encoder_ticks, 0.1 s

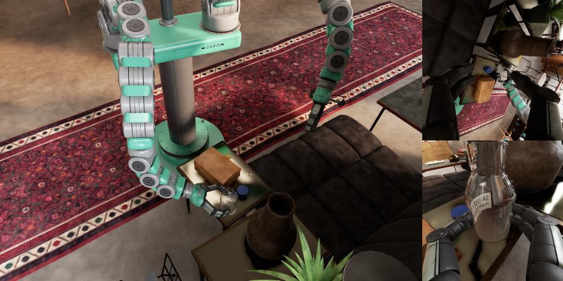R joints -10 35 12 16 104 25 -77, 720 -8 498, 47 83 -31, 87 -50 -1, 61, tips 0 -41 145, 12 37 147, -12 38 146. L joints -3 15 37 21 -12 12 82, 659 333 741, 41 -47 -79, 50 -61 62, 64, tips 0 41 145, 12 -40 146, -12 -40 147. Camera 1225 -257 1511, -62 23 -75, 34 94 0
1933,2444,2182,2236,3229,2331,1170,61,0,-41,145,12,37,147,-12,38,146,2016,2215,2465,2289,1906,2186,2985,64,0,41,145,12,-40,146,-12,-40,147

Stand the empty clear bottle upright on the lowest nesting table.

1935,2450,2176,2231,3246,2332,1168,47,0,-11,138,12,12,141,-12,12,141,2016,2215,2465,2289,1907,2187,2985,64,0,42,145,12,-40,146,-12,-40,147
